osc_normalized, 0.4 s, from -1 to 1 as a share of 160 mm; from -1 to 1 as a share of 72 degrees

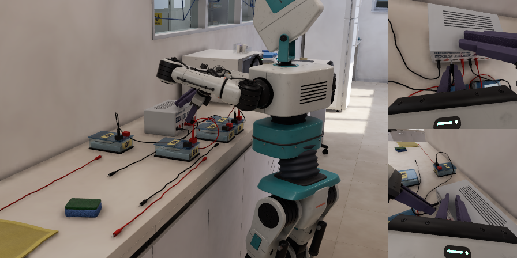R 609 91 1059, 14 85 -50, 99 -16 0, 20. L 536 91 1001, 57 -2 -82, 42 -85 31, 10. Base. Camera -1060 1480 1538, 72 -64 -27, -66 -75 1

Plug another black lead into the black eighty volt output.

[0.000, 0.000, 0.000, 0.000, 0.000, 0.000, 0.68, 0.059, -0.092, -0.161, 0.000, 0.000, 0.000, 1.00, 0.000, 0.000, 0.000]
